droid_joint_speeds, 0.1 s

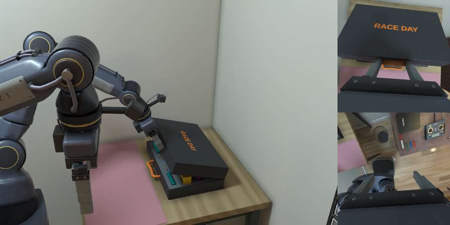R joints -81 16 -85 66 -5 111 -5, 366 -254 1255, 0 0 -100, 0 -100 0, 110. L joints 16 21 5 99 -34 35 18, 538 347 947, 41 7 -91, 17 -98 0, 70. Torso joints 478. Base. Camera 444 -771 1669, 10 87 -47, 99 -12 0

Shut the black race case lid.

[0.01, 0.00, 0.00, 0.00, 0.00, 0.00, 0.00, 0.00, 0.05, 0.23, -0.03, -0.01, 0.06, 0.05, -0.02, 0.42, 0.000, 0.000, 0.000, 0.00]
